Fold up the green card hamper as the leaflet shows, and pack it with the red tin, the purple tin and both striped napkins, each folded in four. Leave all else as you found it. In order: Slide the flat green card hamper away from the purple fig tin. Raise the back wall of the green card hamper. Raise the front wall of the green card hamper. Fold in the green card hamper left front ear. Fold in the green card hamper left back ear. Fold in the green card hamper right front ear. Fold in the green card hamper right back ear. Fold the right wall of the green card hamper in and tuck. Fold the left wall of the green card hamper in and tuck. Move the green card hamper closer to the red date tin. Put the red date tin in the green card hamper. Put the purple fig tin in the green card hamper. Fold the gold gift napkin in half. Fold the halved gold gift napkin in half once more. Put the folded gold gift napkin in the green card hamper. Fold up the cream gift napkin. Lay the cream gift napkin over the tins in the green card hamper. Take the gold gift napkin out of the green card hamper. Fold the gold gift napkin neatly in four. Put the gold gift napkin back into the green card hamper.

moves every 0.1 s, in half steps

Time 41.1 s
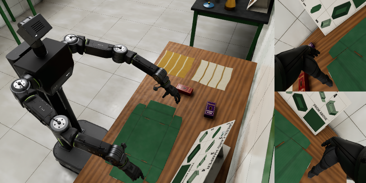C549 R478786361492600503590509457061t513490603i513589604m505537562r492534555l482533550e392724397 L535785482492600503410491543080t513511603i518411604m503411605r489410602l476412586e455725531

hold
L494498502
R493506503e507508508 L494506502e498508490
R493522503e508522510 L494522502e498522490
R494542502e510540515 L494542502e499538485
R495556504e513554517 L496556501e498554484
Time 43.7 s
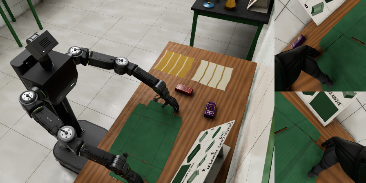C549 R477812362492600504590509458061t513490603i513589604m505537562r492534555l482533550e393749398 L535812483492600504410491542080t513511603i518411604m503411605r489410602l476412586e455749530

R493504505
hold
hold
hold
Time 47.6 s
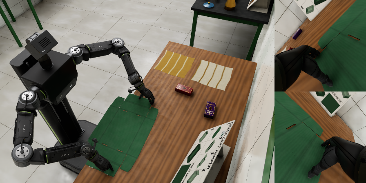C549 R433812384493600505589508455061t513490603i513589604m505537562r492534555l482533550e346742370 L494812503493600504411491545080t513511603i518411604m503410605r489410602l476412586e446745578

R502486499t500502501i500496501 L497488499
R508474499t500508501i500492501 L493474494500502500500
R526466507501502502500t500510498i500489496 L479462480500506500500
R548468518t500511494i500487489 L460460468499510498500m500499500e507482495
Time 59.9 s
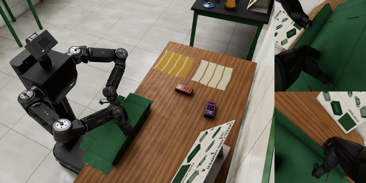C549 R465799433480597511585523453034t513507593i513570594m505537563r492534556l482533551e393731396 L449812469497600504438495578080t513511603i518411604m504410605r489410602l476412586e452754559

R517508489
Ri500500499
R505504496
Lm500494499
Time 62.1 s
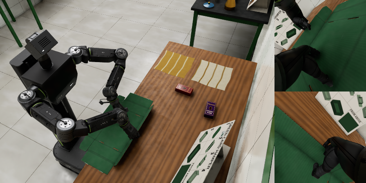C549 R471803429480597511585523453034t513507593i512570593m505537563r492534556l482533551e396735399 L449812469497600504438495578080t513511603i518411604m503410605r489410602l476412586e452754559

R510518492i500501500
R507514495i500501500
Rm501499499
Lm500495501
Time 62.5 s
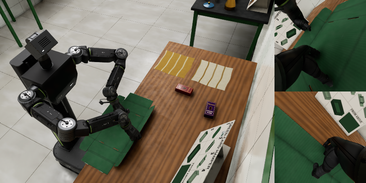C549 R473804428481597511585522453035t513507593i512571593m505537563r492534556l482533551e397736400 L449812469497600504438495578080t513511603i518411604m503410605r489410602l476412586e452754559

Rm501499498
hold
Lm500495500
R497502499
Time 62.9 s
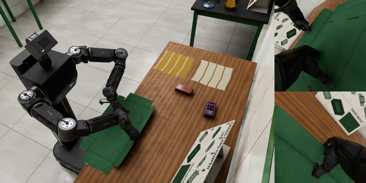C549 R473805428480597511585522453035t513507593i512572593m506536562r492534556l482533551e397736400 L449811469497600503438496578080t513511603i518411604m503410606r489410602l476412586e452754559

hold
R497500499 Lm500495499
R491496499m499500500e499490496
R484490502i501499501
R474482506m499500501
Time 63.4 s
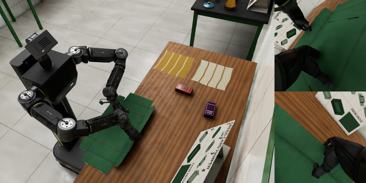C549 R472804428481597511585522453035t513507593i513573594m505536561r492534556l482533551e396735400 L449812469497600504438496578080t513511603i518411604m503410605r489410602l476412586e452754559

R469478510
R465478514i500497500
R463480516
R462484519i500496499
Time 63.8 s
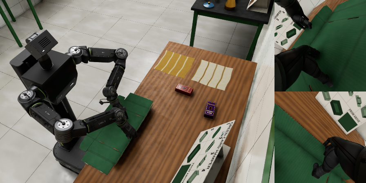C549 R467801430481598511585522453036t513507593i513575595m505536562r492534556l482533551e394732397 L449812469497600504438495578080t513511603i518411604m503410605r489410602l476412586e452754559

R460490520i500495499m500501501
R459494520i500494499
R459498520i499494499
R459504520e491496488
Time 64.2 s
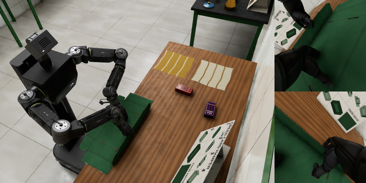C549 R461800434481597511585522453036t513507593i513574594m505537563r492534556l482533551e392731394 L449812469497600504438495578080t513511603i518411604m503410605r489410602l476412586e452754559

R459510520i500494499e492498490 Lm500496500
R460514520i500493499e495502493
R462518519e496504495
R468520517
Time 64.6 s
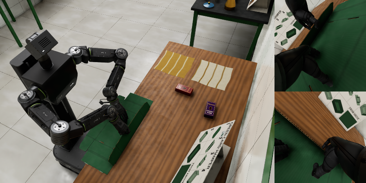C549 R456801437481598511585522453035t513507593i512573593m505537563r492534556l482533551e391731393 L449812469497600504438495578080t513511603i518411604m503410605r489410602l476412586e452754559

R472522515i501493499
R476522511i501492499
R480520510
R486516508i501492500
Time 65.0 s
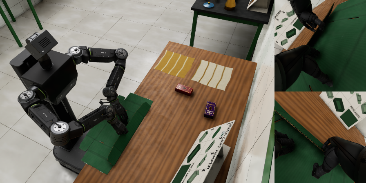C549 R452804438481598511585522452035t513507593i512573592m505537563r492534556l482533551e390732392 L449812469497600504438495578080t513511603i518411604m503410605r489410602l476412586e452754559

R487514505
Ri501490501
hold
R493512503i502489501
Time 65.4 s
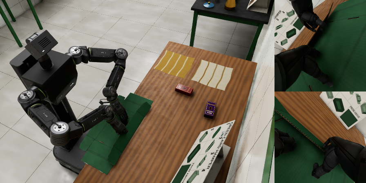C549 R452804439482598511585521452036t513507593i512575592m505537563r492534556l482533551e390732392 L449812469497600504438495578080t513511603i518411604m503410605r489410602l476412586e452754559

Ri502488501
Ri502487502
R498504501
R504496499i502486501 Lm500496501
R514488492
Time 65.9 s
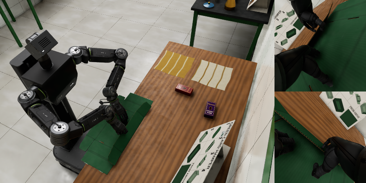C549 R452804438482598511585521452035t513507593i512573594m505537563r492534556l482533551e390732392 L449812469497600504438495578080t513511603i518411604m503410605r489410602l476412586e452754559

R523480487
R532476483
R539478479 Lm500495500
R544484475i500498500
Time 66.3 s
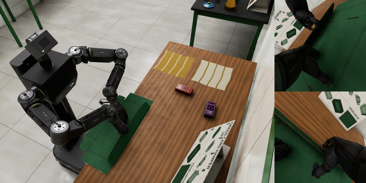C549 R456801436481597511585522453030t513507593i514562594m505537563r492534556l482533551e391731393 L449812469497600504438496578080t513511603i518411604m503410606r489410602l476412586e452754559

R546490474i500501500
R548498475i499504501e514502514
R546506476i499505500e515502518
R544512475i499505500
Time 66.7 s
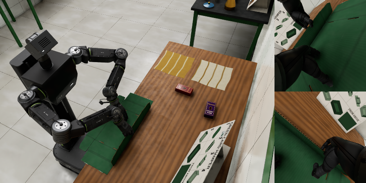C549 R464800432480597511585523453032t513507593i513566594m505537563r492534556l482533551e393731395 L449812469497600504438495578080t513511603i518411604m503410606r489410602l476412586e452754559

R543518477i499505500
R537520479i500504500
R531522481
R525524486
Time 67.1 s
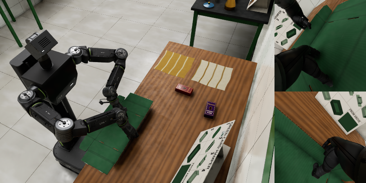C549 R470802429480597511585523453034t513507593i513571594m505537562r492534556l482533551e395733398 L449812469497600504438495578080t513511603i518411604m503410605r489410602l476412586e452754559

R517526489
R510522494m501500500
Rm501499500 Lm499496499
hold
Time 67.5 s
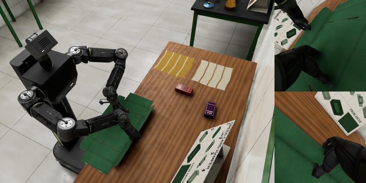C549 R473804427481598511585522453035t513507593i513571594m505538562r492534556l482533551e396735400 L449812469497600504438495578080t513511603i518411604m503410605r489410602l476412586e452754559

R496512500
hold
Rm500498500 Lm500497501
hold
R496506500
R499500498
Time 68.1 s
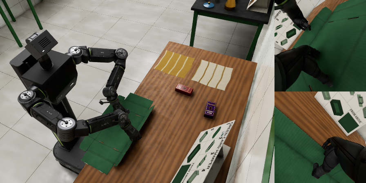C549 R473804427481598511585522453034t513507593i513571594m505536562r492534556l482533551e396735400 L449812469497600504438495579080t513511603i518411604m503410605r489410602l476412586e452754559

R501494497
R505490496
R505486496m499499500
R505484496m500501500
